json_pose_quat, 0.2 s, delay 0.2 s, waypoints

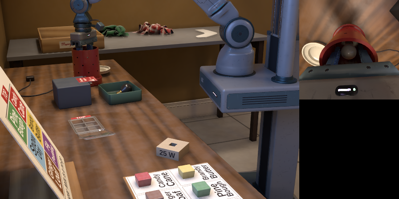R 642 -79 91, -1 0 -100, 55 83 0, 50. Camera 530 1412 421, -9 -94 -32, -99 10 -2
{"arm": {"position": [0.642, -0.079, 0.091], "rotation": [0.004, -0.288, -0.957, 0.001], "gripper": 0.050}}

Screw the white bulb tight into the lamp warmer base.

{"arm": {"position": [0.641, -0.079, 0.091], "rotation": [0.001, 0.173, -0.985, -0.005]}}
